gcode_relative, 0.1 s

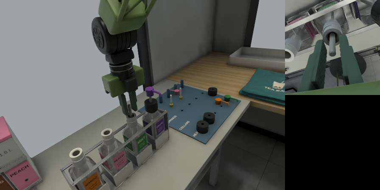R 848 138 196, 0 0 -100, 17 -98 0, 22. Base. Camera 423 266 500, 80 -34 -49, -45 -89 -13

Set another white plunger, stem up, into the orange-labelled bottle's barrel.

G91 G1 X-0.1 Y0.0 Z7.2
